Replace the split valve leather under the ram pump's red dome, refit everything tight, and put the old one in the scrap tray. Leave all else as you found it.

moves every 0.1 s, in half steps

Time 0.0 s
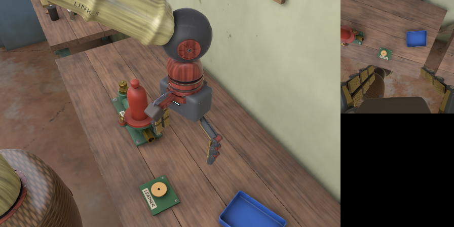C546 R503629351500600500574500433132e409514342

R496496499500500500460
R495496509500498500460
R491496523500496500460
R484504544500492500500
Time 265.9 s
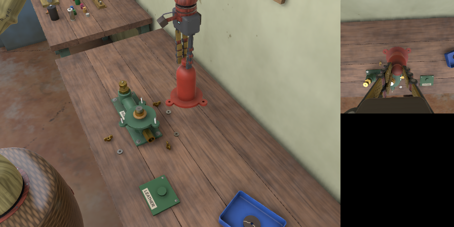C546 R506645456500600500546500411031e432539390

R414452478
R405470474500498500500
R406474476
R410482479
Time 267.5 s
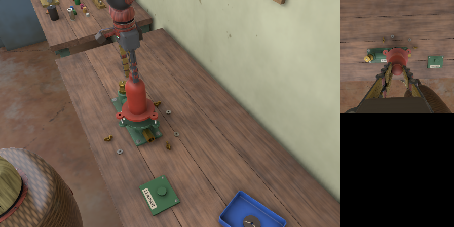C546 R461652445500600500547500412031e406523376

R500486498
hold
R502486498
hold
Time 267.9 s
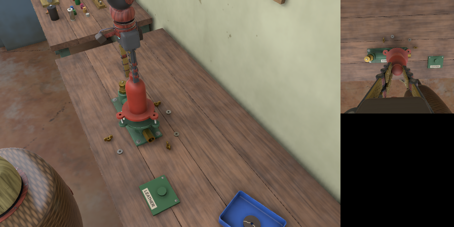C546 R462652446500600500547500412031e406524377

hold
R501484496
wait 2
R503488496
R505488497
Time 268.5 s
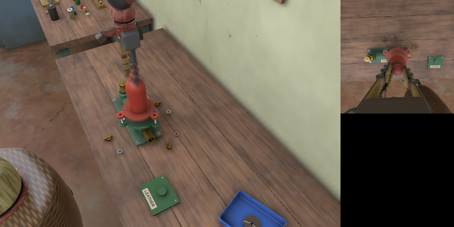C546 R462652446500600500547500412031e406524377

hold
hold
hold
hold
hold
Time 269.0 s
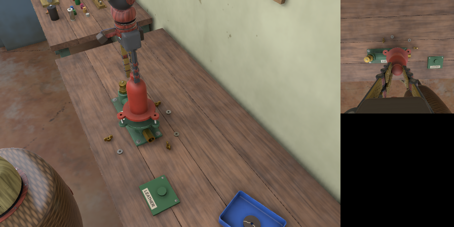C546 R462652446500600500547500412031e407524377

hold
R499484496
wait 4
R501486496
R501488496
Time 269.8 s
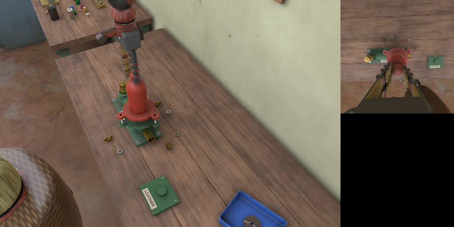C546 R462652446500600500547500412031e406524377

R501492496
R499494496
R499496496500502500500
R500496498
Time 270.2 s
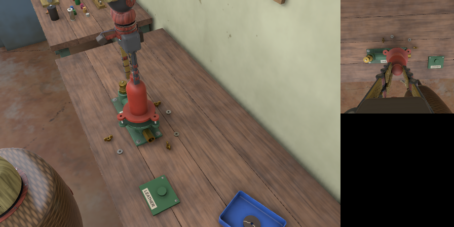C546 R462654445500600500546500411031e407524377

R501498496
R501496496
R501496496
R501496496
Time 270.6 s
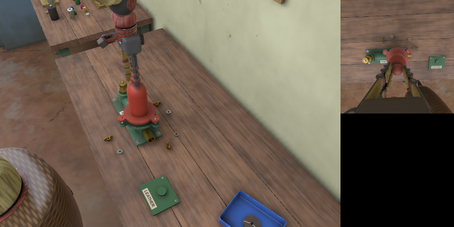C546 R462657445500600500546500411031e408525378

R499496496
R498496498
R498496498
R501498496
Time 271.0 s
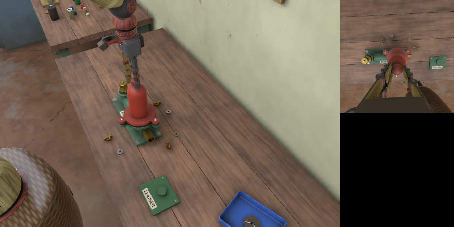C546 R462659446500600500546500411031e408526379

R501498496
R501498496
R501496496
R501496496
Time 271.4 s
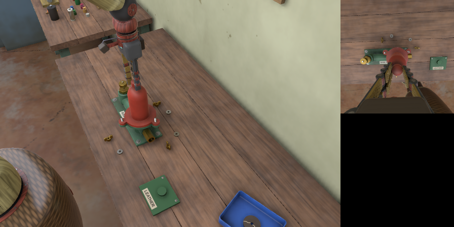C546 R462661445500600500546500411031e409527380

R501498496
R500502498
R502486498
hold
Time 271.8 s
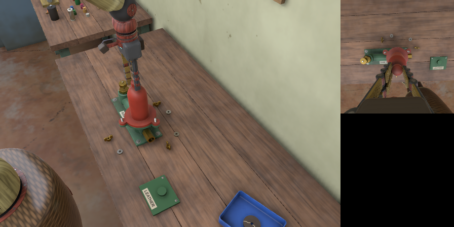C546 R462661445500600500546500411031e409527381

hold
hold
hold
hold
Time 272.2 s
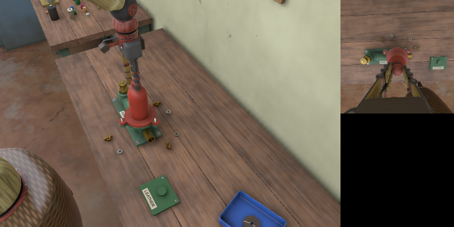C546 R462661446500600500546500411031e409527380

R501484496500500500500
hold
hold
hold
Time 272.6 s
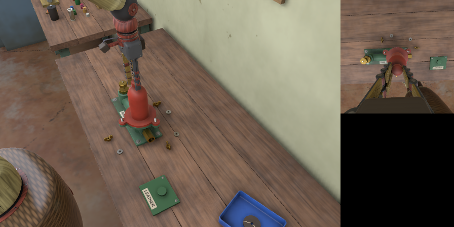C546 R462661446499600499546500411031e409527380

R499496496500500500515
hold
hold
hold
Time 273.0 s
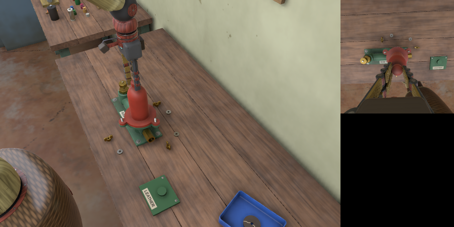C546 R462661445499600500546500411031e410527381

hold
hold
hold
hold
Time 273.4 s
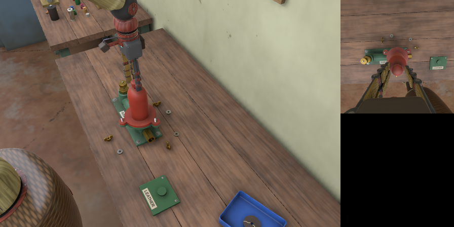C546 R462660446499600499546500411046e410527381

hold
hold
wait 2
R501484496502500498500
R502468498
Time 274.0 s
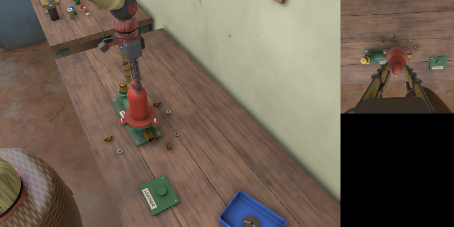C546 R462659446500600500546500411046e409527380

R509446505
R522438515
R547450539
R567478554500498502483
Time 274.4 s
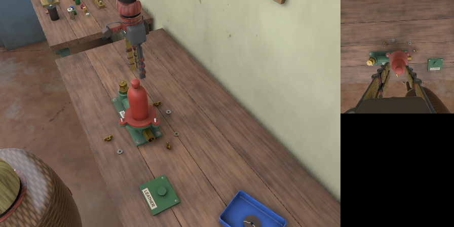C546 R468649451500600500546500411046e409525380

R567528554
R555570542500498500500
R538594530500498498500
R533594527
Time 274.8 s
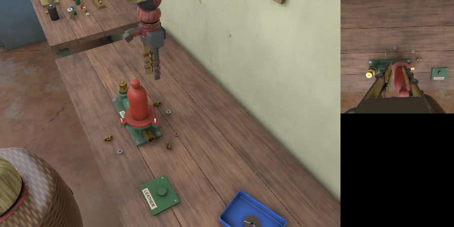C546 R479663460499600499548500412029e420536391

R531596525502498498500
R533600525502496498500
R531604525
R527604520
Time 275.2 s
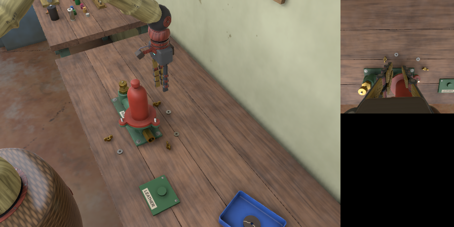C546 R486684466499600499549500413029e429549401

R518606513502498498500
R511606506
R506598503502498498500
R504584503
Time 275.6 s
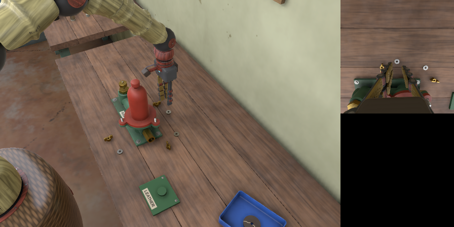C546 R488705468500600500550500413029e436563408

R502562500
R502542498
R500518498
R499504496
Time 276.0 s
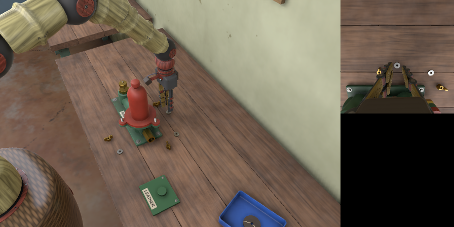C546 R489713468500600500550500414029e438570411

hold
hold
hold
R500508498
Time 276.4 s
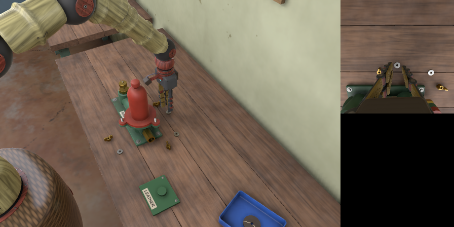C546 R489713468500600500550500414029e438570410

R502518498
R501526496
R500526498
R499524496
